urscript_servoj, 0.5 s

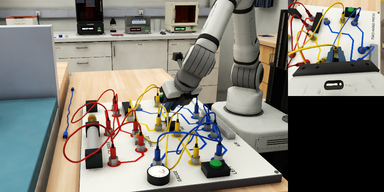R joints -46 26 104 -34 76 137, 457 233 80, 16 -61 -77, -97 -25 0, 12. Torso joints 393. Base. Camera 701 1074 402, -18 -93 -31, -98 19 0
servoj([-0.7969, 0.4471, 1.8096, -0.5937, 1.3321, 2.3931])
rq_move(226)
set_torso([0.393])
set_base([0.000, 0.000, 0.0000])

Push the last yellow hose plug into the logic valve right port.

servoj([-0.7965, 0.4631, 1.8197, -0.5974, 1.3091, 2.4072])
rq_move(254)
